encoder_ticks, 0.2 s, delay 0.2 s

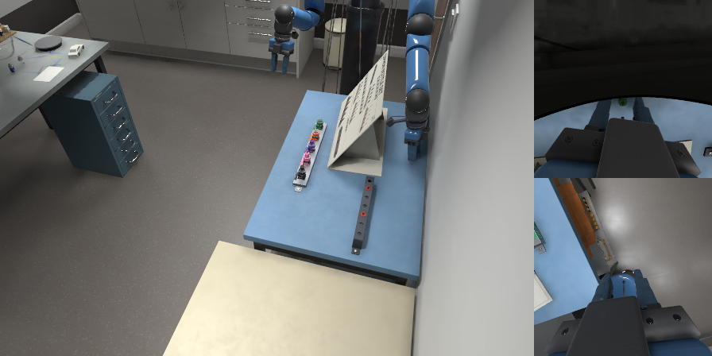R joints 11 -10 129 0 -105 0, 398 -280 188, 24 -5 -97, -20 -98 0, 40. L joints 6 41 35 -10 -73 72, 652 309 66, 4 16 -99, 97 -26 0, 41. Torso joints 782. Base. Camera 1853 163 1067, -66 -24 -71, -30 95 -4
2177,1936,3515,2047,855,2050,40,2114,2518,2445,1939,1216,2862,41,782,0,0,2048

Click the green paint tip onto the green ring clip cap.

2177,1936,3516,2047,855,2050,40,2114,2517,2446,1939,1215,2862,1,782,0,0,2048
